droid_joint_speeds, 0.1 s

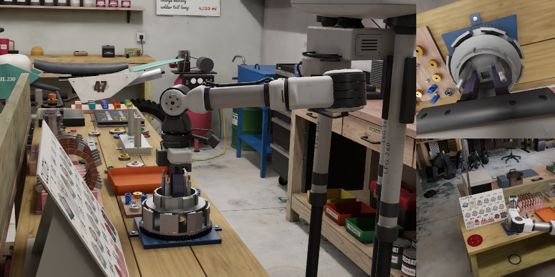R joints -65 99 95 104 -98 -84 -26, 725 115 87, 0 0 -100, 20 98 0, 26. Torso joints 674. Base. Camera 1227 1309 511, -43 -88 -22, -90 43 2

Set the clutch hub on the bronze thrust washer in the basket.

[0.02, -0.07, 0.08, -0.03, 0.08, 0.06, 0.01, 0.99, -0.003, 0.000, 0.000, 0.00]
